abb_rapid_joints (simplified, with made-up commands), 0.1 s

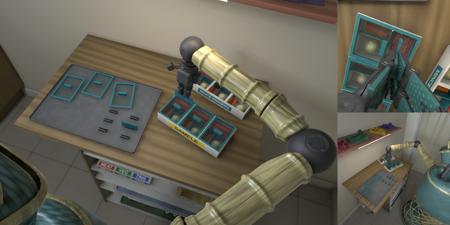R joints 111 51 74 103 -76 -88 -15, 739 -254 134, -1 1 -100, 91 -41 -1, 2. Torso joints 591. Base. Camera 43 -258 954, 58 5 -82, 16 -99 5
MoveAbsJ [110.7,50.8,74.4,103.0,-76.3,-87.6,-15.4], v10, fine, tool0;
g_MoveTo 2.1;
Set_torso [591.3];
Set_base [0.0,0.0,0.0];

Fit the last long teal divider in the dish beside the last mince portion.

MoveAbsJ [110.9,53.2,73.7,99.7,-77.3,-88.5,-17.5], v400, fine, tool0;
g_MoveTo 0.0;
Set_torso [590.1];
